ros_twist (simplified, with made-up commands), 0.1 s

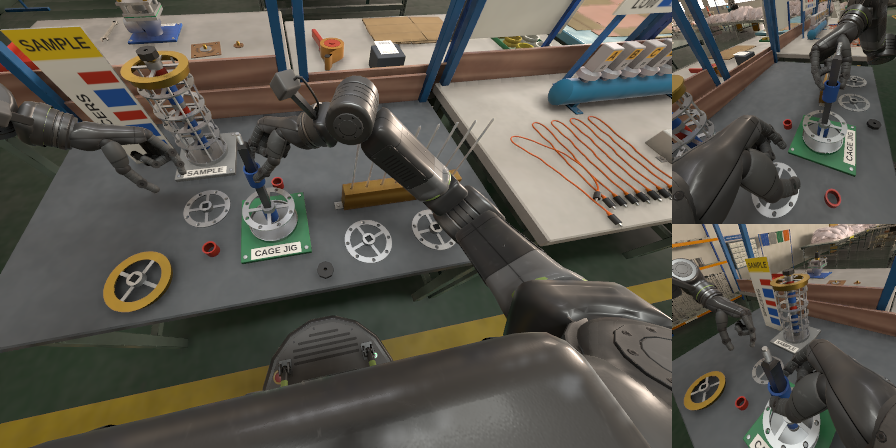R 459 79 212, -27 66 -70, 93 37 -1, 16, tips 15 23 125, 15 65 125, 7 45 63, -10 43 56, -22 42 51. L 493 262 180, -37 -34 -87, -65 76 -2, 29, tips 15 -16 124, 15 -77 126, 7 -44 74, -10 -40 66, -22 -39 60. Base. Head -11 53. Camera 125 -12 540, 48 -11 -87, -19 -98 2

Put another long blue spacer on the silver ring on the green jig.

right_twist: {linear: {x: -0.001, y: 0.001, z: -0.197}, angular: {x: 0.00, y: 0.00, z: 0.00}}
right_gripper: {position: 0.001}
right_thumb: {thumb_x: 0.000, thumb_y: 0.000, thumb_z: 0.000}
right_index: {index_x: 0.000, index_y: 0.000, index_z: 0.000}
right_middle: {middle_x: 0.000, middle_y: 0.000, middle_z: 0.000}
right_ring: {ring_x: 0.000, ring_y: 0.000, ring_z: 0.000}
right_little: {little_x: 0.000, little_y: 0.000, little_z: 0.000}
left_twist: {linear: {x: 0.000, y: 0.000, z: 0.000}, angular: {x: 0.00, y: 0.00, z: 0.00}}
left_gripper: {position: 0.029}
left_thumb: {thumb_x: 0.000, thumb_y: 0.000, thumb_z: 0.000}
left_index: {index_x: 0.000, index_y: 0.000, index_z: 0.000}
left_middle: {middle_x: 0.000, middle_y: 0.000, middle_z: 0.000}
left_ring: {ring_x: 0.000, ring_y: 0.000, ring_z: 0.000}
left_little: {little_x: 0.000, little_y: 0.000, little_z: 0.000}
cmd_vel: {linear: {x: 0.000, y: 0.000}, angular: {z: 0.00}}
head: {pan: 0.00, tilt: 0.00}
